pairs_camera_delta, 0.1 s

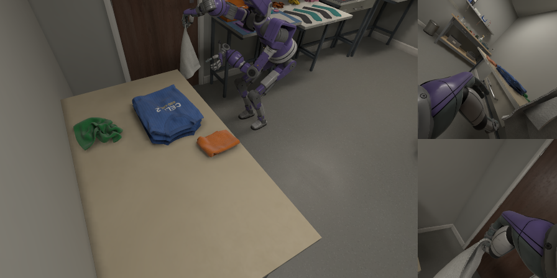R -146 -732 1552, -28 53 80, -81 -58 9, 0, tips 16 43 122, 21 56 125, 4 55 124, -13 51 122. L 4 -560 1777, -86 46 -21, -48 -64 59, 61, tips 15 -8 125, 21 -85 125, 4 -85 125, -13 -86 122. Base. Camera 1697, 2 -69 -73

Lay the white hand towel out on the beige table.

R: position x=+0 y=-1 z=+1 thumb thumb_x=+2 thumb_y=+16 thumb_z=-7 index index_x=-1 index_y=-13 index_z=-5 middle middle_x=+0 middle_y=-4 middle_z=-1 | L: position x=-14 y=-2 z=-6 rotation rx=+1.0 ry=+0.4 rz=-1.7 grip=-5 thumb thumb_x=+0 thumb_y=-4 thumb_z=+0 index index_x=+0 index_y=+2 index_z=+0 middle middle_x=+0 middle_y=+1 middle_z=+0 ring ring_x=+0 ring_y=+2 ring_z=+0 | base forward=+0 left=+0 turn_left=+0.0
